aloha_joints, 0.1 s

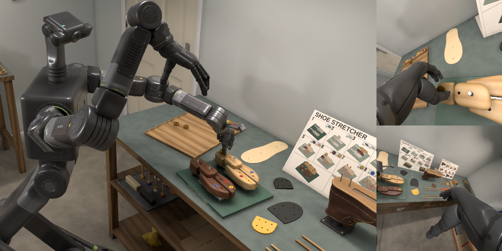R joints 129 48 -64 82 -94 115 -147, 422 -308 578, 0 0 -100, 100 0 0, 96, tips 15 -12 123, 21 106 124, 4 106 125, -13 107 122, -28 104 102. L joints 83 9 -89 49 47 -92 103, 649 152 103, 0 0 -100, -49 -87 -1, 37, tips 22 -20 125, 24 -72 126, 6 -72 125, -10 -40 66, -21 -39 60. Torso joints 302. Base. Camera 365 -1353 1022, 7 88 -47, 100 -5 6
[1.447, 0.150, -1.548, 0.863, 0.817, -1.610, 1.793, 0.39, 0.022, -0.020, 0.125, 0.024, -0.072, 0.126, 0.006, -0.072, 0.125, -0.010, -0.040, 0.066, -0.021, -0.039, 0.060, 2.244, 0.838, -1.118, 1.437, -1.640, 2.014, -2.560, 1.00, 0.015, -0.012, 0.123, 0.021, 0.106, 0.124, 0.004, 0.106, 0.125, -0.013, 0.107, 0.122, -0.028, 0.104, 0.102, 0.302, 0.000, 0.000, 0.000]

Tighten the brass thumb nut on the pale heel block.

[1.442, 0.172, -1.544, 0.942, 0.814, -1.649, 1.835, 0.42, 0.016, -0.017, 0.125, 0.023, -0.072, 0.125, 0.006, -0.073, 0.125, -0.010, -0.040, 0.066, -0.021, -0.039, 0.060, 2.244, 0.837, -1.119, 1.436, -1.640, 2.013, -2.561, 1.00, 0.015, -0.012, 0.123, 0.021, 0.106, 0.124, 0.004, 0.106, 0.125, -0.013, 0.107, 0.122, -0.028, 0.104, 0.102, 0.302, 0.000, 0.000, 0.001]
